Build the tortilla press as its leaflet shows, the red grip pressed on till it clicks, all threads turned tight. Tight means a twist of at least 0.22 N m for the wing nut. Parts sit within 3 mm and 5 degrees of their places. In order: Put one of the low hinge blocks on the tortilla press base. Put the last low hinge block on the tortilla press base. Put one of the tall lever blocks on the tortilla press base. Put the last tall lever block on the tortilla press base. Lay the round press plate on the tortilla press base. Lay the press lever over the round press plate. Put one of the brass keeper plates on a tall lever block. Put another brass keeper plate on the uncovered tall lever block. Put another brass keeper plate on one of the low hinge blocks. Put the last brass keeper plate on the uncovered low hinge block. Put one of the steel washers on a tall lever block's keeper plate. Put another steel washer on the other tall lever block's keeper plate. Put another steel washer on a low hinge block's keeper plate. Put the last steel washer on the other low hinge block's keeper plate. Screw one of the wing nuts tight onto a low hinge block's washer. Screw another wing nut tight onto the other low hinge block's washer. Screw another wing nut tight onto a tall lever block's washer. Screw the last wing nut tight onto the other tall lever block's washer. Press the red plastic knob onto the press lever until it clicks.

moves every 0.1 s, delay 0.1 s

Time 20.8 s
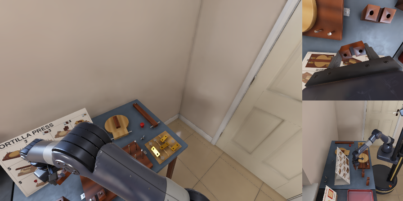C538 R393661314499600500449500414069e462562291

R546488517500524499500
R541497512500520500500
R534505507500516500500
R521508504500510499500
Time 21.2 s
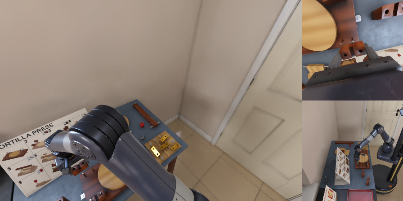C538 R412658321499600500424499435069e473551293

R509507501
R503505500
hold
hold
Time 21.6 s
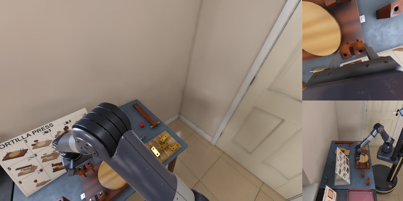C538 R415661321500600500420500440069e475550294

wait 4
R501500500500501501500
R501502500
R501503500
R501505500
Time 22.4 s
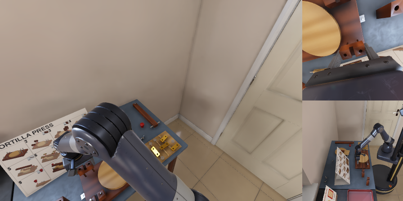C538 R415662321500600500420500440069e475550294

R501506500
R502506500
R502506500
R501506500
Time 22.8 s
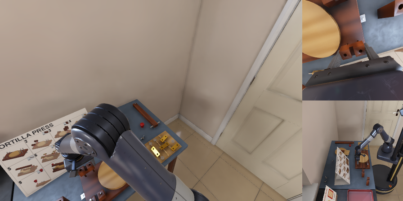C538 R415665322500600500420500440069e474551295

hold
R501501500
hold
hold
R501506500
